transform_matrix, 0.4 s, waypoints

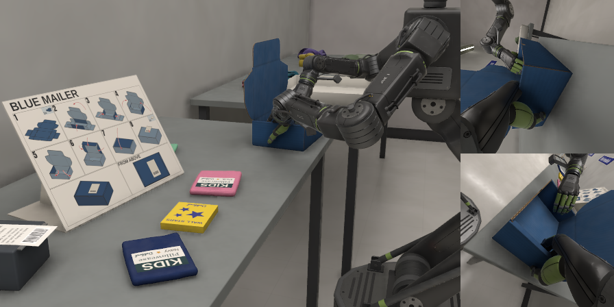R 442 -141 26, 18 -9 -98, 12 99 -6, 23, tips 15 37 123, 21 75 125, 4 75 125, -12 73 121, -27 74 109. L 470 117 31, 58 -22 -78, 18 97 -14, 5, tips 18 -37 125, 22 -56 122, 4 -57 122, -13 -65 121, -27 -67 109. Base. Camera 54 1624 466, 33 -90 -30, -94 -34 -1
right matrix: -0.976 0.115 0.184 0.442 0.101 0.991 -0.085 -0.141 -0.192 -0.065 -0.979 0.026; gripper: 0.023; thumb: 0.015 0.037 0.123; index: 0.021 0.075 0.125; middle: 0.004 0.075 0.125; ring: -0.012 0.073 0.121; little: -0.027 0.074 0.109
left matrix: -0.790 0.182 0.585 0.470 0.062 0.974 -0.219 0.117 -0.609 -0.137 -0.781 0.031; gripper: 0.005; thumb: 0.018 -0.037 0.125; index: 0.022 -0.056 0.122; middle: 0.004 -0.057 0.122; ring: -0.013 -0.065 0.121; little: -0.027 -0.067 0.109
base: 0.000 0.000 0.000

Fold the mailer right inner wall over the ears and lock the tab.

right matrix: -0.976 0.117 0.184 0.442 0.103 0.991 -0.087 -0.141 -0.193 -0.066 -0.979 0.027; gripper: 0.006; thumb: 0.018 0.061 0.112; index: 0.020 0.064 0.123; middle: 0.004 0.067 0.123; ring: -0.012 0.070 0.121; little: -0.027 0.073 0.109
left matrix: -0.778 0.185 0.600 0.469 0.063 0.974 -0.218 0.116 -0.625 -0.132 -0.770 0.025; gripper: 0.000; thumb: 0.016 -0.059 0.116; index: 0.021 -0.047 0.118; middle: 0.005 -0.046 0.116; ring: -0.013 -0.065 0.122
